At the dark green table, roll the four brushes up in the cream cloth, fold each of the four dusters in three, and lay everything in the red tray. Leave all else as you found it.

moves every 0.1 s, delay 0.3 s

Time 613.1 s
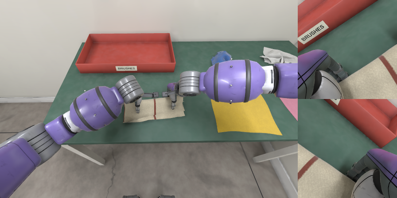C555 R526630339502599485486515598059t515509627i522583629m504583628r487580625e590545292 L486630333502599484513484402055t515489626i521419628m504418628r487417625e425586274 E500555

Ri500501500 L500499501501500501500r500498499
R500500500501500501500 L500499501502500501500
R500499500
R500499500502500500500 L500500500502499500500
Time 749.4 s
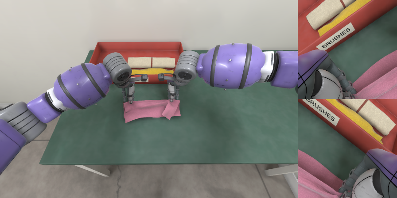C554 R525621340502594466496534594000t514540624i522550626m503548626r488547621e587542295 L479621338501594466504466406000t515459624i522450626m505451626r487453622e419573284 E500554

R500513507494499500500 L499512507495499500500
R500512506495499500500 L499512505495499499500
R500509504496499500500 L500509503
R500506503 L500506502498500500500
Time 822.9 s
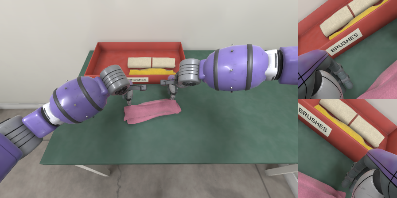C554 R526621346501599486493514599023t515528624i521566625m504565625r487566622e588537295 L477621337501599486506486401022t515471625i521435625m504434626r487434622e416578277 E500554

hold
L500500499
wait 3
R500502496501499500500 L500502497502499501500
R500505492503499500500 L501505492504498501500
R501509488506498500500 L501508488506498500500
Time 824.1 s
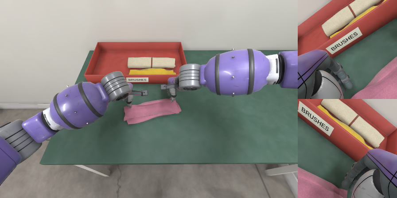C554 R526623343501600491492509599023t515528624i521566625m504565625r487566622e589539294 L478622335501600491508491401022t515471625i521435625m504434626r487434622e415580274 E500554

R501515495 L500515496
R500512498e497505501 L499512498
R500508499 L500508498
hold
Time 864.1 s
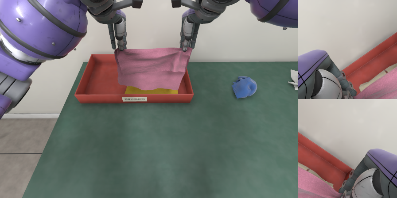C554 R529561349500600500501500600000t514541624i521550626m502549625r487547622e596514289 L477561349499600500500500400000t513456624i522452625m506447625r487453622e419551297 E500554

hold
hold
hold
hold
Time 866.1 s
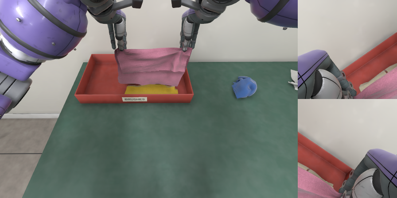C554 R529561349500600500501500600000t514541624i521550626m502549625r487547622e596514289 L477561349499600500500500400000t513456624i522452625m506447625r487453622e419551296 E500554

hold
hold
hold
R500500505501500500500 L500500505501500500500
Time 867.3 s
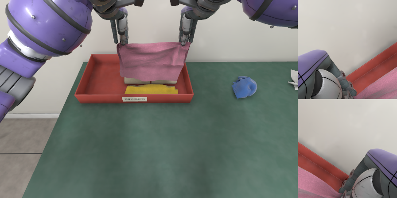C554 R529561359500600505501495600000t514541624i521550626m502549625r487547622e594516291 L478561360499600506500506400000t513456624i522452625m506447625r487453622e421550298 E500554

R500501522504500500500 L501501522504500499500
R501501523505500500500 L501502523505500499500
R501502523505500500500 L500502523506500500500
R500502523506500500500 L500502523506500500500
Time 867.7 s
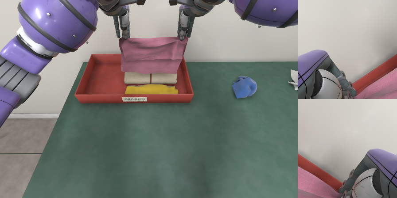C554 R529562369500599512500488599000t514541624i521550626m502549625r487547622e591517293 L478561369499599511500511401000t513456624i522452625m506447625r487453622e423550299 E500554

R500502523506500500500 L500502522506500500500
R499503522506500500500 L500504522506500500500
R499503523506500500500 L500504523506500500500
R500505522505500500500e490504506 L500506522505500500500e506498502
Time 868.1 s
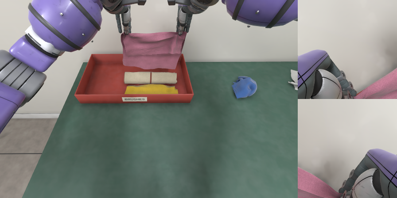C554 R529562379500598519500481598000t514541624i521550626m502549625r487547622e587519296 L479562379500598519500519402000t513456624i522452625m506447625r487453622e426549300 E500554

R500508521504500500500e490504505 L499507520504500500500
R500512515 L499511515
R500517507500500500500 L500516507500500500500
R500517497497500500500 L501518497497500500500
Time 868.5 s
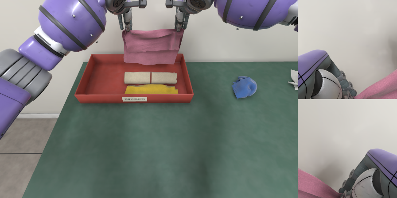C554 R529564390500596526499474596000t514541625i521550626m502549625r487547622e582522299 L478565390500597526500526403000t513456624i522452625m506447625r487453622e430549301 E500554

R500517489495500500500 L500518489496500500500
R500516484494500500500 L500516484495500500500
R500516482493500500500 L500515482493500500500
R500514482492500500500 L500514482491500500500
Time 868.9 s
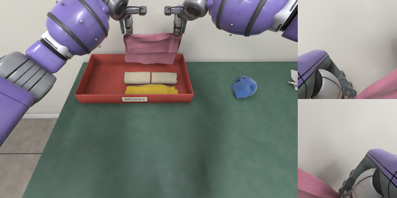C554 R529571390500597523499477597000t514541624i521550626m502549625r487547622e581525299 L478572390500597523500523403000t513456624i522452625m506447625r487453622e430552300 E500554

R501513482491500500500 L500513483491500500500
R500513482491500500500e503498498 L500513482491500500500
R500513482491500500500 L500513481490500500500
R500512482490500500500 L500513481490500500500
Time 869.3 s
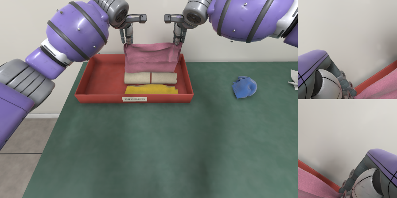C554 R529577383500599514499486599000t514541624i521550626m502549625r487547622e583526299 L479577383500599514500514401000t513456624i522452625m506447625r487453622e429554299 E500554

R501513482489500500500 L500513482490500500500
R500512481489500500500 L500512482489500500500
R500512481489500500500 L500512481489500500500
R500512481489500500500 L500512481489500500500
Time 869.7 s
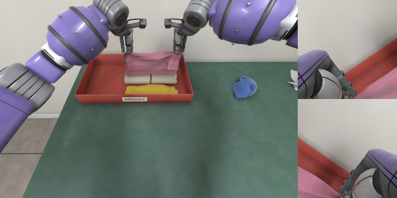C554 R529583374500600498499502600000t514541624i521550626m502549625r487547622e584527298 L478584374500600499500499400000t513456624i522452625m506447625r487453622e428557298 E500554

R500513481489500500500 L500512481488500500500
R500512482488500500500 L501512482488500500500e501500501
R500512482487500500500 L501513482487500500500
R500513483487500500500 L500513483487500500500t507464479
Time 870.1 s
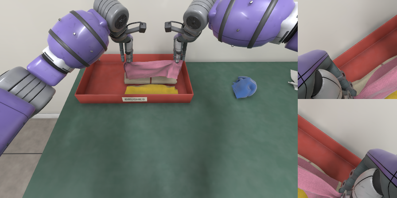C554 R529588365500598483499517598000t514542624i521551626m502549625r487547622e585528298 L478588365500598482500482402000t513456624i522452625m506446626r487453622e428558297 E500554

R500514483487500500500t507538478e495502503 L500513483487500500500
R500516483486500500500 L500515483486500500500
R500515484486500499500 L500516484485500500500
R500515487486500499500 L500515487486500500500
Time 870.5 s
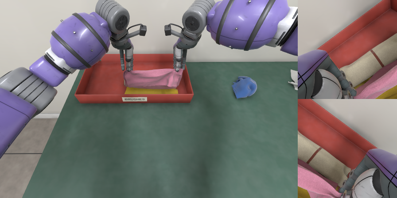C554 R529594357500594465499535594000t514542624i521551626m502550625r487547622e583529298 L479594357500594465500465406000t513455623i522452625m506446626r487453622e429559297 E500554

R500513489488500500500 L500513489488500500500
R500510492491500500500 L500510492491500500500
R501507494494500500500 L500506494494500501500
R500503498497500500500 L500503497
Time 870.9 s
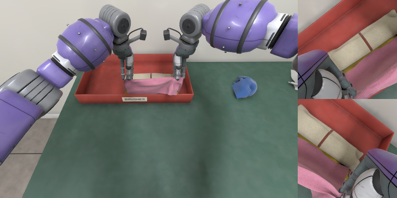C554 R529599350500585448499552585000t514542624i521551626m502550625r487547622e580532300 L479599350500585447500447415000t513455623i522451625m506445626r487453622e432560297 E500554

L500501499499500500500
hold
hold
hold
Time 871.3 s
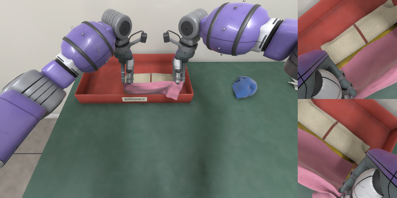C554 R529601349500582443500557582000t514542624i521551626m502550625r487547622e579534300 L479601348500582443500443418000t513455623i522451625m506445626r487453622e433560298 E500554

hold
hold
hold
hold
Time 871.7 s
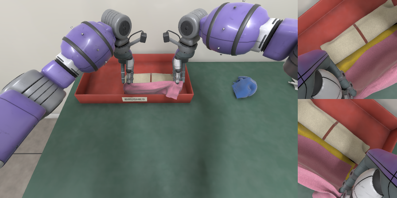C554 R529601349500582443500557582000t514542624i521551626m502550625r487547622e578534300 L479601348500582443500443418000t513455623i522451625m506445626r487453622e433560298 E500554

R500495502502500500500 L500495503503500500500
R500488506506500500500 L500490507506500500500
R500481510510500500500 L499484511509500500500
R500478512511500500500 L500481512511500500500
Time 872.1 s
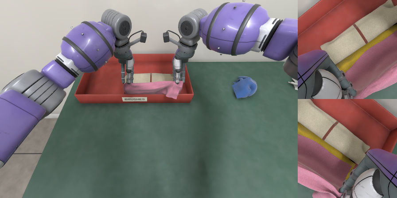C554 R529601349500582443500557582000t514542624i521551626m502550625r487547622e579534300 L479601348500582443500443418000t513455623i522451625m506445626r487453622e433560298 E500554

R500477512512500500500 L499479513512500500500
R500476513512500500500 L500479513512500500500
R500477512511500500500e506486497 L500478513512500500500
R500476512511500500500e505485497 L500477512511500500500
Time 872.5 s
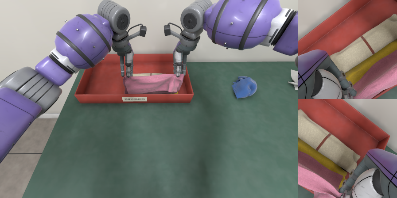C554 R529592354500590457499543590000t514542624i521551626m502550625r487547622e582529299 L479593354500590457500457410000t513455623i522451625m506446626r487453622e430558298 E500554

R500476511511500500500 L499477511510500500500
R500475512511500500500 L500476512511500500500
R500476513511500500500 L500476512511499500500
R500478513511500500500 L500477513511499500500
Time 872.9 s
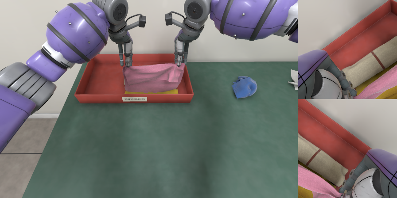C554 R529584359501596471499530596000t514542624i521551626m502550625r487547622e584525298 L479585359500595470500470405000t513455623i522452625m506446626r487453622e429556299 E500554

R500479514511500501500 L500478515512500500500e496490502
R500480516512500501500 L500480517513500501500
R500482519513500500500 L500482518513500500500
R500484519513500500500 L500484519512500500500
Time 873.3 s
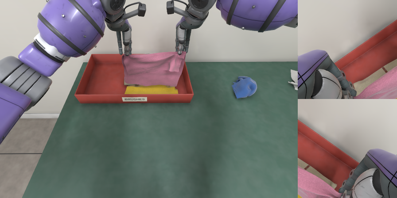C554 R529574365500599486499514599000t514542624i521550626m502550625r487547622e585521297 L478575365500599486501486401000t513455624i522452625m506446626r487453622e428553299 E500554

R500485521513500500500 L499485521513500500500
R500488522513501500500 L500489522513500500500
R500494524511500500500e495500503 L500495523511500500500
R499499525509500500500e493502504 L500499525510500500500
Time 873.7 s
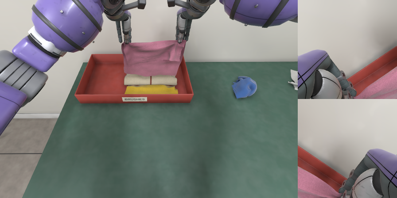C554 R529566375500600506499494600000t514542624i521550626m502549625r487547622e586519296 L478567375500600507500507400000t512456624i522452625m506446626r487453622e427549300 E500554

R499504525508500500500e491505505 L500504525508500500500
R500509521507500500500 L500508521507500500500
R500515509503500500500 L500515509503500500500
R500522495499500500500 L500522495499500500500
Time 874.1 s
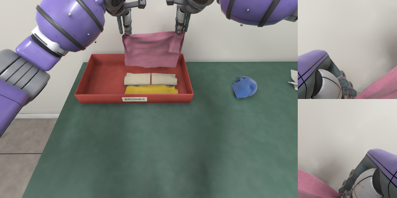C554 R529564384500598519500481598000t514542624i521550626m502549625r487547622e584519298 L478566385500598519500519402000t512456624i522452625m506446626r487453622e428549301 E500554

R500521486495500500500 L500521486495500500500
R501520482492500500500 L500519482492500500500
R500517481490500500500 L500517481490500500500
R500516480490500500500 L500517480490500500500
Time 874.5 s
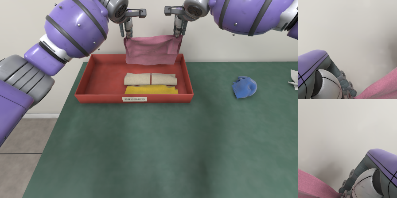C554 R529571387500598521500479598000t514542624i521550626m502549625r487547622e582523299 L478573387500598521500521402000t512456624i522452625m506446626r487453622e429552300 E500554

R500516479489500500500 L500516479489500500500
R501516479489500500500e502499499 L500515479489500500500e497501499
R500516480488500500500 L500516480488500500500
R500517481488500500500 L500518481488499500500
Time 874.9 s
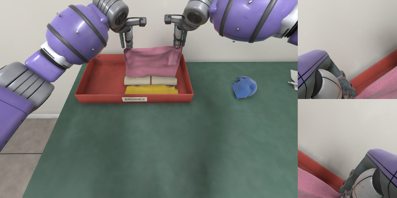C554 R529579377500600506500494600000t514542624i521550626m502549625r487547622e584526298 L478581377500600506500506400000t512456624i522452625m506446626r487453622e428556298 E500554

R500519481487500500500 L500519482487499500500
R500520482487500500500 L500519482487500500500
R500519483488500500500 L500518483488500500500
R500520483488500500500 L500520483488500500500
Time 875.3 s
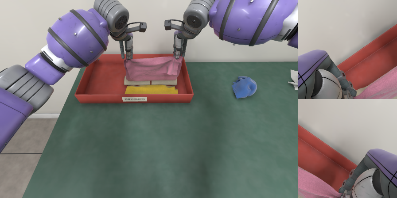C554 R529587368500599488500512599000t514542624i521551626m502550625r487547622e585527298 L478588368500599488501488401000t512455623i522452625m506446626r487453622e427557297 E500554

R500519483487500500500 L500520483487500500500
R500519483487500500500 L501519483487500500500
R500520482487500500500 L501520482487500500500
R500519483488500500500 L500520483488500500500
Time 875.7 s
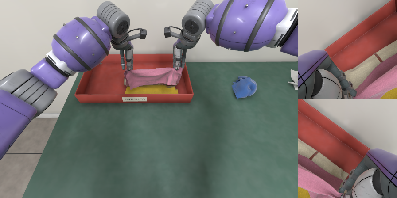C554 R529594360500596471500529596000t514542624i521551626m502550625r487547622e583530298 L478596360500596471501471404000t512455623i522452625m507445626r487453622e428560297 E500554

R500518484489500499500 L500518484489500500500
R501516486490500499500e495505502 L500516486490500500500
R500513489492500500500e496503502 L500512489492500500500
R500508493494500500500 L500509492494500500500
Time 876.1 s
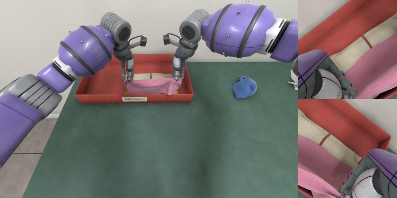C554 R529602352500589455500545589000t514542624i521551626m502550625r487547622e581534299 L479604352500589455500455411000t512455623i522452625m507445627r487453622e430563296 E500554

R500504496
hold
hold
L500500500
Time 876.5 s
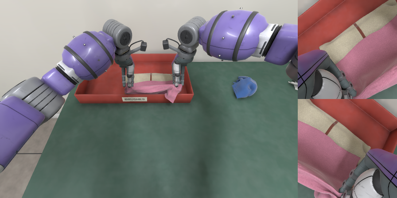C554 R529606349500585447500553585000t514543624i521551626m502550625r487547622e580535299 L479607349500585447500447415000t512454623i522452625m507445627r487453622e431564295 E500554

hold
hold
hold
hold
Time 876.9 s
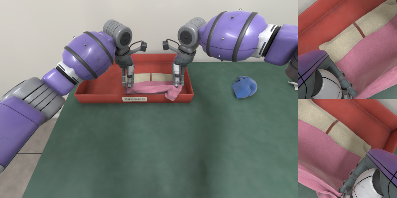C554 R529606348500585447500553585000t514543624i521551626m502550625r487547622e580535300 L479607349500585447500447415000t512454623i522452625m507445627r487453622e431564295 E500554

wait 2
R500498500 L500500499499500500500
R500496499 L500499499
R500494499499500500500 L500498498499500500500
R500492498 L500498497
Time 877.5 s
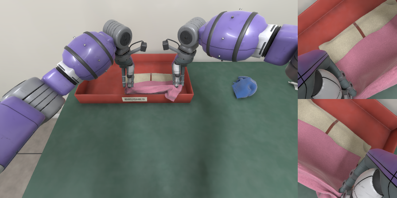C554 R529606348500585447500553585000t514543624i521551626m502550625r487547622e580535299 L479607348500585447500447415000t512454623i522452625m507445627r487453622e431564295 E500554

R500492498 L499498497499500500500
R500493498499500500500 L499498498
R500494499 L500498498499500500500
R500496499
